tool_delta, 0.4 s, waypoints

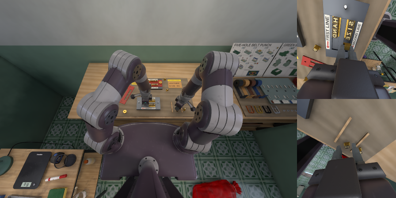R 237 726 311, 0 100 0, 69 0 73, 34. L -22 718 345, 0 100 0, 0 0 -100, 15. Base. Head 0 62. Camera 794, 0 88 47, 100 0 0

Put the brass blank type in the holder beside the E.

R501500521500501503500 L504499525495500500494 B500500500 E500499
